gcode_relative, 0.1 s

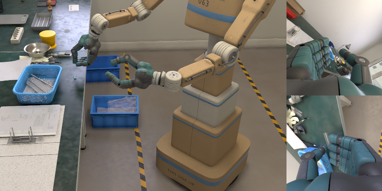R 534 -554 834, 30 -32 -90, -40 82 -42, 0, tips 0 -31 183, 43 -5 168, 14 -5 168, -14 -5 168, -43 -5 168. L 715 -114 1037, 45 -89 8, -56 -22 80, 32, tips 0 31 181, 43 -27 184, 14 -27 184, -14 -27 184, -43 -27 184. Camera 1769 927 1905, -64 -53 -56, -65 76 2

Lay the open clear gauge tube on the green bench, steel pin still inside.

T1 G91 G1 X-6.9 Y-8.9 Z-13.5 A-3.0 B0.8 C2.9 S0.5
T2 G91 G1 X0.0 Y0.0 Z0.0 A0.0 B0.0 C0.0 S32.5
